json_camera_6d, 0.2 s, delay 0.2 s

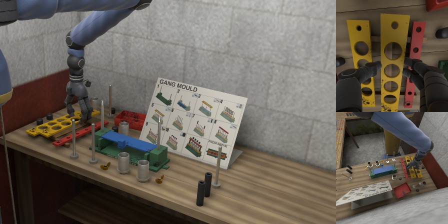R -413 23 1941, -6 92 40, 80 28 -53, 52, tips 0 -37 176, 15 37 178, -15 37 178. Base. Camera 860, 6 -92 -39
{"arm": {"position": [-0.413, 0.023, 1.941], "rotation": [0.601, -0.286, 0.747, 0.797, 0.280, -0.535], "gripper": 0.052, "thumb": [0.000, -0.037, 0.176], "index": [0.015, 0.037, 0.178], "middle": [-0.015, 0.037, 0.178]}, "base": [0.000, 0.000, 0.000]}

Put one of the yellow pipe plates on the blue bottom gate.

{"arm": {"position": [-0.338, -0.035, 1.881], "rotation": [0.803, -0.184, 0.566, 0.592, 0.353, -0.725], "gripper": 0.037, "thumb": [0.000, -0.010, 0.167], "index": [0.015, 0.015, 0.172], "middle": [-0.015, 0.016, 0.172]}, "base": [0.000, 0.000, 0.000]}
